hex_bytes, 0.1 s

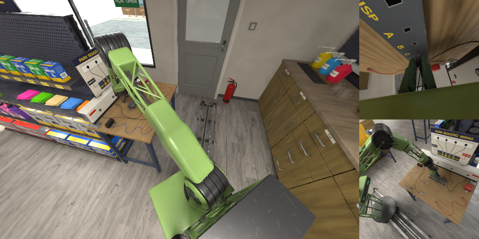R -442 750 948, 16 77 62, -97 0 25, 14. Base. Camera 1652, 0 76 65, 100 0 0

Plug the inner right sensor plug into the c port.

817802820800800800FFF800800800
